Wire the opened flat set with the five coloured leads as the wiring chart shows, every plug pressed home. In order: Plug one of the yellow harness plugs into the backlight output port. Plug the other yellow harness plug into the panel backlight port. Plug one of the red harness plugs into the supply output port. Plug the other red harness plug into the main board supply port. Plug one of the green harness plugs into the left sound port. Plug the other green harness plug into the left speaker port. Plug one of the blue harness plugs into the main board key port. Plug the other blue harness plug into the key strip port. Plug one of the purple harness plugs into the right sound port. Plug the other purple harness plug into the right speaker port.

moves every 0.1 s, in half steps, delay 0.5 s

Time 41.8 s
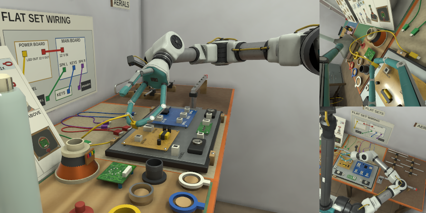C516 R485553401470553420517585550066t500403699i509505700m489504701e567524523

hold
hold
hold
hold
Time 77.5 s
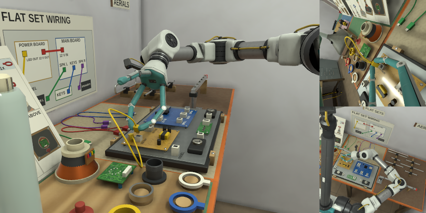C516 R486557402476562425522579558094t500362677i510504701m490505701e563520521

R502492501543500484500
R502494499545500485500
R501496498547500485500
R501496498549500486500
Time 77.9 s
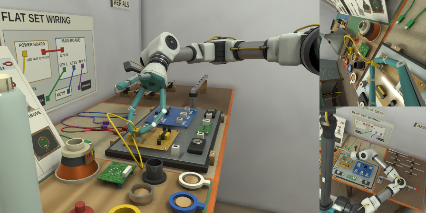C516 R486559402477564427523577560094t500362677i510504701m490504700e562520521

R499496498547500485500
R501498496535500491500
R500500498
hold
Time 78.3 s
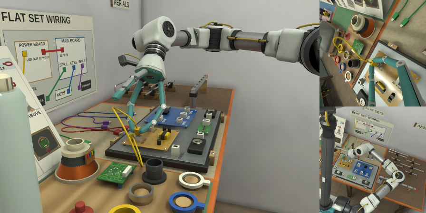C516 R486559403482580443528560575093t500362677i510501700m490502700e555507515

hold
hold
hold
R502502499500500498500
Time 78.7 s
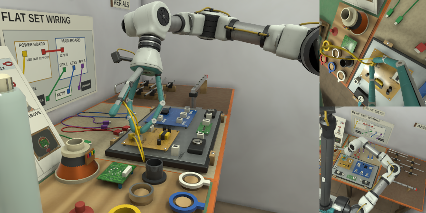C516 R486560403488592462532540586093t500362677i510501700m490503700e546494505

hold
hold
hold
hold
